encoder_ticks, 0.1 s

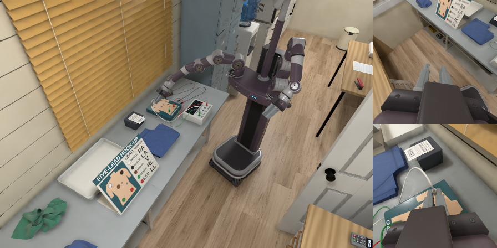R joints 46 79 29 25 81 33 -111, 596 -563 883, 77 -2 -63, -3 -100 0, 10. L joints 40 -3 9 122 65 41 -122, 430 325 1255, 70 -18 -69, -45 -86 -23, 28. Torso joints 816. Base. Camera 1555 780 2253, -50 -50 -70, -73 68 4
2566,2949,2382,2327,2971,2423,787,10,2503,2011,2156,3441,2791,2510,665,28,816,0,0,2048

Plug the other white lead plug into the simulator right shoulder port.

2567,2964,2376,2318,2974,2423,781,0,2504,2011,2156,3441,2790,2510,666,28,816,0,0,2048
